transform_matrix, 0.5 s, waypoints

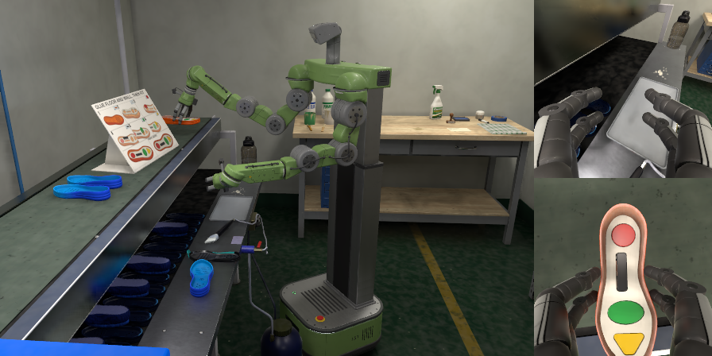R 559 -615 369, 32 -25 -91, -62 -79 0, 54, tips 18 -36 146, 18 35 147, -18 44 147, -18 -42 147. L 563 -76 181, -9 -90 -44, -100 10 0, 55, tips 19 36 147, 18 -36 147, -18 -36 146, -18 36 147. Base. Camera 1215 1716 869, -42 -85 -33, -89 45 -1
right matrix: 0.719 -0.617 0.319 0.559 -0.566 -0.787 -0.247 -0.615 0.404 -0.003 -0.915 0.369; gripper: 0.054; thumb: 0.018 -0.036 0.146; index: 0.018 0.035 0.147; middle: -0.018 0.044 0.147; ring: -0.018 -0.042 0.147
left matrix: -0.043 -0.995 -0.085 0.563 -0.435 0.095 -0.895 -0.076 0.899 -0.001 -0.437 0.181; gripper: 0.055; thumb: 0.019 0.036 0.147; index: 0.018 -0.036 0.147; middle: -0.018 -0.036 0.146; ring: -0.018 0.036 0.147
base: 0.000 0.000 0.000

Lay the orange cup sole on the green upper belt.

right matrix: 0.695 -0.644 0.321 0.622 -0.583 -0.765 -0.275 -0.653 0.422 0.004 -0.907 0.345; gripper: 0.039; thumb: 0.018 -0.033 0.147; index: 0.018 0.029 0.146; middle: -0.018 0.041 0.147; ring: -0.018 -0.038 0.147
left matrix: -0.039 -0.996 -0.084 0.562 -0.437 0.093 -0.895 -0.077 0.899 0.002 -0.439 0.181; index: 0.018 -0.035 0.147; middle: -0.018 -0.035 0.146
